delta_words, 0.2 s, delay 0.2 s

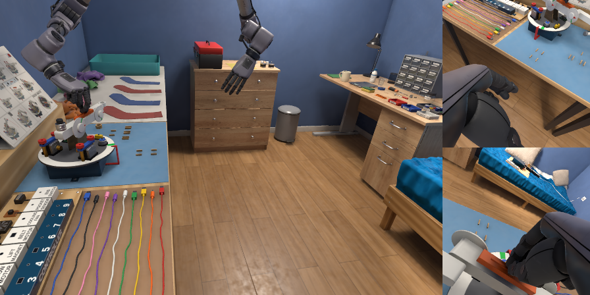R -494 366 958, 7 100 0, 99 -7 -16, 0, tips 15 48 123, 21 54 126, 5 48 123, -12 42 56, -28 39 52. L 56 300 1213, -36 81 47, 40 -32 86, 96, tips 15 12 123, 26 -105 124, 5 -106 125, -16 -106 122, -40 -102 103. Base. Camera 568, 2 46 89, 100 -5 0

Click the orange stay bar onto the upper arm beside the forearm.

R left 1 down 3 away 1 tipaway 1t501503499i500495499m500499501r500499503l500499503 L right 2 away 3 tipaway 0 B500500500
